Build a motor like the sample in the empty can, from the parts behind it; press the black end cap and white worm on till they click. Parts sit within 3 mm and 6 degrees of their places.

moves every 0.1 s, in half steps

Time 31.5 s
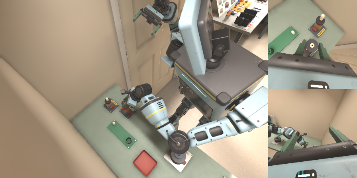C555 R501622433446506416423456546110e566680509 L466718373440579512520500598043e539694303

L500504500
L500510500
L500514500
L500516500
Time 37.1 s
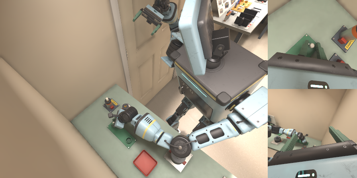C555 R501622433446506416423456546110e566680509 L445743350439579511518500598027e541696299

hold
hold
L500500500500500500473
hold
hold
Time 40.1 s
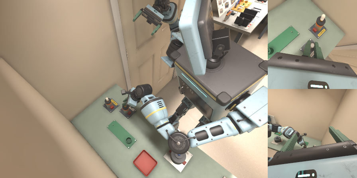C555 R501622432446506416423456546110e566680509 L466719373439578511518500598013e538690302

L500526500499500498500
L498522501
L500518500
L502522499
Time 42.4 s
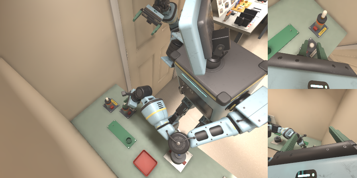C555 R501622433446506416423456546110e566680509 L466723373439578511518500598030e538692302

L499502498
hold
hold
hold
L502478499500500500512
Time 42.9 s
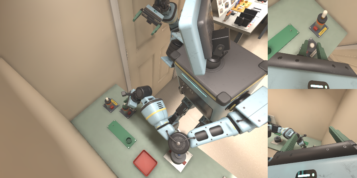C555 R501622433446506416423456546110e566680509 L466722373439579511518500598030e538692302

L504452499500502500524
L516430499
L530426496499500498504
L534440493
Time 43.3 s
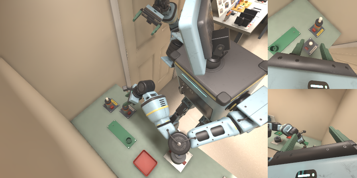C555 R501622433446506416423456546110e566680509 L470707372439579511518500598055e537686300

L528462495
L516482497
hold
hold
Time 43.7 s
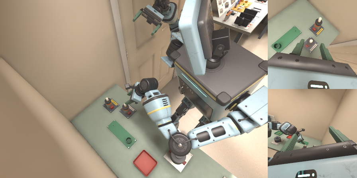C555 R501622433446506416423456546110e566680509 L473704372440579511518500598055e537684299

hold
hold
hold
hold
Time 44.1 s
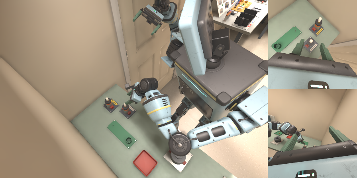C555 R501622433446506416423456546110e566680509 L473704372440579511518500598055e537684299

hold
hold
hold
hold
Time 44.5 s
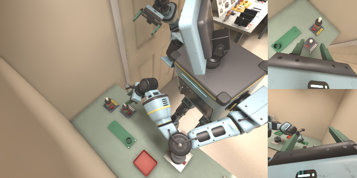C555 R501622433446506416423456546110e566680509 L473704372440579511518500598055e537684299

done
